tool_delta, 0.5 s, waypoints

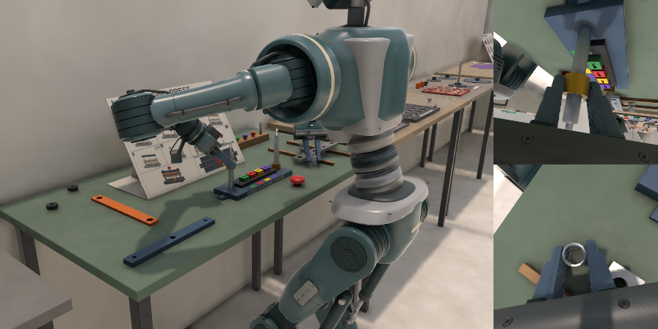R 218 473 1421, 6 82 -57, -99 0 -10, 23. L -50 405 1184, 67 70 25, -35 0 94, 26. Base. Camera 502, 0 33 94, 100 0 0

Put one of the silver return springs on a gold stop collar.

R500500500499500501477 L543500542499500500474 B499500500
